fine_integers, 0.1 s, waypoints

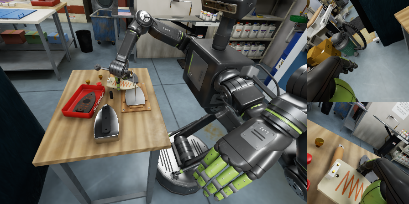R 470 -168 901, 4 -19 -98, -25 -95 18, 78, tips 16 1 125, 24 95 126, 6 94 125, -10 42 57, -22 41 51. L 270 480 1099, 1 0 -100, -97 -26 -1, 96, tips 15 12 123, 21 -106 124, 4 -106 125, -13 -107 122, -28 -104 102. Base. Camera 462 596 1406, -20 -73 -65, -98 20 6
47048,-16845,90061,29290,-3708,990,7843,1555,76,12478,2372,9461,12590,624,9377,12529,-973,4150,5668,-2154,4082,5135,27035,47961,109865,-24868,19116,-102,9600,1503,1199,12308,2111,-10567,12423,400,-10620,12530,-1255,-10690,12154,-2815,-10437,10222,0,0,0

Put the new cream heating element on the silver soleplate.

47048,-16845,90461,29957,-3629,362,6402,1718,3604,12159,2257,7715,12660,619,7512,12328,-981,4176,5624,-2121,4097,5092,27017,47964,109867,-24839,19097,-107,9600,1502,1196,12309,2111,-10564,12424,400,-10617,12530,-1256,-10692,12153,-2816,-10435,10223,24,-28,6
